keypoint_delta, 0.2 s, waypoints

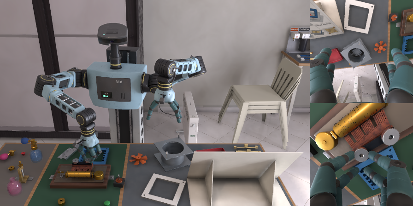R -302 851 1120, 0 100 -1, -84 1 55, 23, tips 19 -19 131, 19 20 131, -19 12 130, -19 -12 129. L 42 611 1093, 0 100 0, -99 0 17, 112, tips 19 66 131, 19 -66 131, -19 -66 131, -19 66 131. Base. Camera 1733, 0 45 89, 100 0 0

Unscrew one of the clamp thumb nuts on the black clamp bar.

R489499503491500525508500476t500507498i500490497m500496499r500504499 L500500501500500499500499499 B500500500
